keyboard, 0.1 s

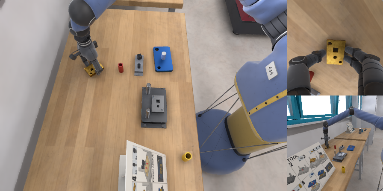R -226 774 556, 0 100 1, -65 -1 76, 56, tips 0 -40 177, 15 39 178, -15 39 178. Base. Camera 801, 4 89 46, 100 -4 0

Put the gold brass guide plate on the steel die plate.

> f1 s1 x19 thumb 0 -5 -1 index 0 5 -1 middle 0 5 -1
